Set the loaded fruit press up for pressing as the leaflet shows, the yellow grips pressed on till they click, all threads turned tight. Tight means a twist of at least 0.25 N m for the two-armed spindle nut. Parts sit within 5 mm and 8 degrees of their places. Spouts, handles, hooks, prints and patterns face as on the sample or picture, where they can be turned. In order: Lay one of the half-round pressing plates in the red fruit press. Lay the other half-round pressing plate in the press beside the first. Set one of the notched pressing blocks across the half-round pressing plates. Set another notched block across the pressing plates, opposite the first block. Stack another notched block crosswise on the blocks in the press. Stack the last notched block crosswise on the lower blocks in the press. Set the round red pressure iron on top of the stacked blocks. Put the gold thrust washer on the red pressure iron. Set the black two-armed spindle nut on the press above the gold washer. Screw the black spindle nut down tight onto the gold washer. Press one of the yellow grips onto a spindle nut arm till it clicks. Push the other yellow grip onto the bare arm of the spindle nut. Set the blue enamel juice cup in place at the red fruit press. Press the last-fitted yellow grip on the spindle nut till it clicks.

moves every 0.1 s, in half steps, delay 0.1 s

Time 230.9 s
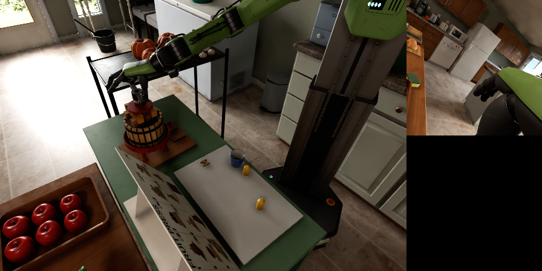C543 R433615423457590495410457489096t513485622i524606624m507606625r490540566e524581485

R412498532500510502500
R422498568500514502500t501503501
R450496599500520502500t500503501
R484496613500524502500t499503501
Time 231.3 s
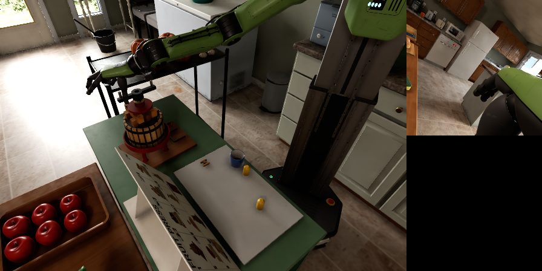C543 R416616426457590497410457493096t517486622i524606624m507606625r490540566e520579472

R520496604500524502500t498503501
R547496585502520502500
R570498554502516502500t498501500
R585500524t498499499
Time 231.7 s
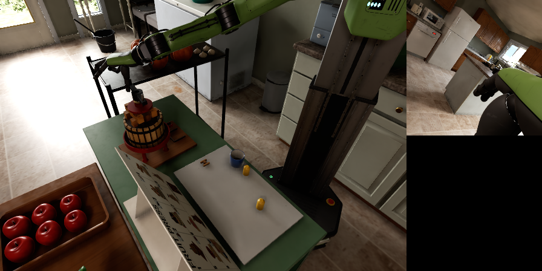C543 R417615447456590504411455508096t517490624i524606624m507606625r490540566e521574487

R590504482500494500500t498498499
R588506445500480498500t498497499
R565506413499472496500t499496499
R532506400499470496500
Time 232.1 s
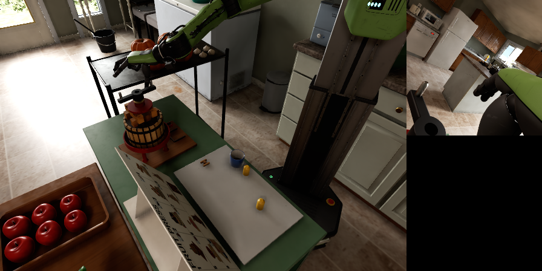C543 R435615446455589503411455505096t514490623i524606624m507606625r490540566e523566501

R494506398498474498500
R466504409500480500500t502499500
R438502431
R420500459
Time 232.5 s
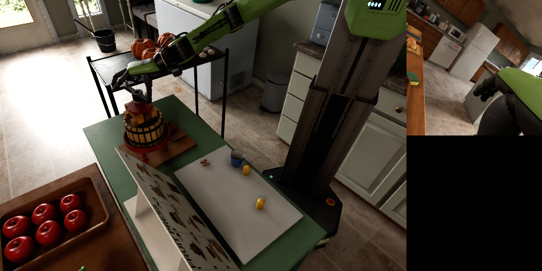C543 R436616426457590494411457489096t513486622i524606624m507606625r490540566e525579490

R409498498500504502500t502502501
R409498534500510502500t502502501
R427498575500516502500t501503501
R455498602500520502500
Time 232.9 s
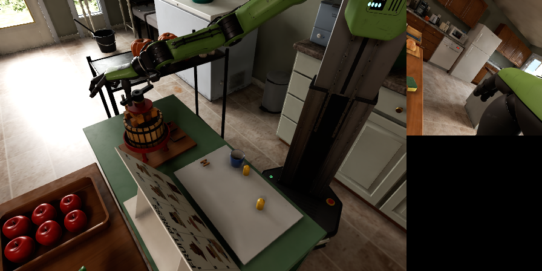C543 R419617423457590495410457490096t516486622i524606624m507606625r490540566e521581472

R492496612502524502500t499503501
R524496603502524502500t498502501
R552496579502520502500t497501500
R571498550500514502500
